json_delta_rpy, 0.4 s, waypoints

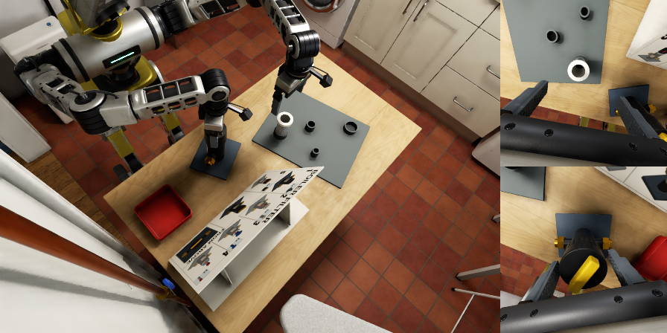R 449 95 1019, 0 0 -100, 72 -69 0, 77. L 511 314 1076, 0 1 -100, 17 -99 -1, 110. Base. Camera 855 -196 1819, -29 34 -90, 63 77 9

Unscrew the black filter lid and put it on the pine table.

{"right": {"position": {"x": -0.1, "y": -0.1, "z": 0.1}, "rotation": {"roll": 0.0, "pitch": -0.1, "yaw": -47.8}}, "left": {"position": {"x": 0.0, "y": -0.1, "z": 0.1}}}
